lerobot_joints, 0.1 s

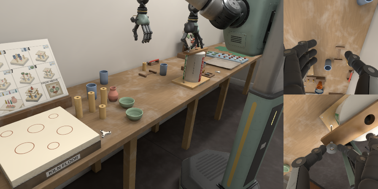R joints 122 -4 -104 106 -65 26 -51, 381 102 270, 0 0 -100, -28 -96 0, 22, tips 0 -18 144, 23 82 143, 0 21 146, -23 82 143. L joints 133 46 -134 95 -78 27 -35, 543 361 302, -1 1 -100, 97 24 -1, 64, tips 0 42 146, 23 -39 147, 0 -40 147, -23 -39 147. Torso joints 755. Base. Camera -524 1062 536, 74 -51 -44, -54 -84 5
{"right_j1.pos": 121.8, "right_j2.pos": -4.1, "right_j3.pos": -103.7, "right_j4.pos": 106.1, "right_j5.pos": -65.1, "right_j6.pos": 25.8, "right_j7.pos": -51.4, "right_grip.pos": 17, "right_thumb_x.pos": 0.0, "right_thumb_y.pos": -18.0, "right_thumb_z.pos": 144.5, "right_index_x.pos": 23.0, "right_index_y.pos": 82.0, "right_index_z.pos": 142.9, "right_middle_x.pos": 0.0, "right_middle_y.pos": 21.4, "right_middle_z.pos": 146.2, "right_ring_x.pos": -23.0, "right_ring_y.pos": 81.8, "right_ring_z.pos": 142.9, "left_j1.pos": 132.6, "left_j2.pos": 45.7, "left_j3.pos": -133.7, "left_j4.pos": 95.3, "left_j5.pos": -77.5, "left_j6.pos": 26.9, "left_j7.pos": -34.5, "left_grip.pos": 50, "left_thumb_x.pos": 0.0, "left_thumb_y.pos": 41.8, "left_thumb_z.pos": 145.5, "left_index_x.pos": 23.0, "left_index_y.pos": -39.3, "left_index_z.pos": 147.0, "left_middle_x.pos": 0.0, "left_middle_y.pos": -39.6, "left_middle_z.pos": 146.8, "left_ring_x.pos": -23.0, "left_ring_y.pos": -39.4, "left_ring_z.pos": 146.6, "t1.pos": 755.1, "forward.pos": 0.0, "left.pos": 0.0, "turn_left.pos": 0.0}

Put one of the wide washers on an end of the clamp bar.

{"right_j1.pos": 122.0, "right_j2.pos": -4.5, "right_j3.pos": -104.5, "right_j4.pos": 106.5, "right_j5.pos": -63.8, "right_j6.pos": 25.4, "right_j7.pos": -50.6, "right_grip.pos": 5, "right_thumb_x.pos": 0.0, "right_thumb_y.pos": -12.8, "right_thumb_z.pos": 142.7, "right_index_x.pos": 23.0, "right_index_y.pos": 82.1, "right_index_z.pos": 142.8, "right_middle_x.pos": 0.0, "right_middle_y.pos": 15.1, "right_middle_z.pos": 144.4, "right_ring_x.pos": -23.0, "right_ring_y.pos": 81.7, "right_ring_z.pos": 142.9, "left_j1.pos": 132.5, "left_j2.pos": 45.7, "left_j3.pos": -133.7, "left_j4.pos": 95.4, "left_j5.pos": -77.5, "left_j6.pos": 26.8, "left_j7.pos": -34.5, "left_grip.pos": 51, "left_thumb_x.pos": 0.0, "left_thumb_y.pos": 42.0, "left_thumb_z.pos": 145.3, "left_index_x.pos": 23.0, "left_index_y.pos": -40.2, "left_index_z.pos": 147.0, "left_middle_x.pos": 0.0, "left_middle_y.pos": -40.0, "left_middle_z.pos": 146.9, "left_ring_x.pos": -23.0, "left_ring_y.pos": -39.8, "left_ring_z.pos": 146.6, "t1.pos": 755.9, "forward.pos": 0.0, "left.pos": -0.1, "turn_left.pos": 0.0}
